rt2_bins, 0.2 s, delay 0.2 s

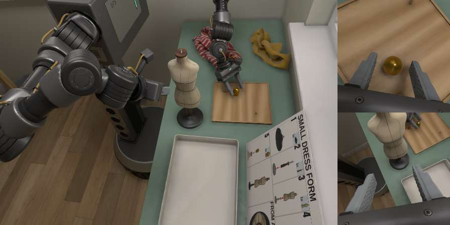R 384 -327 1204, 5 66 -75, 100 -9 -1, 59. L 573 42 822, 51 -35 -79, -58 -82 -1, 53. Camera 657 -747 1745, -31 51 -80, 93 33 -14

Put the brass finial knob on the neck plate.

0 128 128 128 128 128 128 117 128 128 127 128 128 128 133
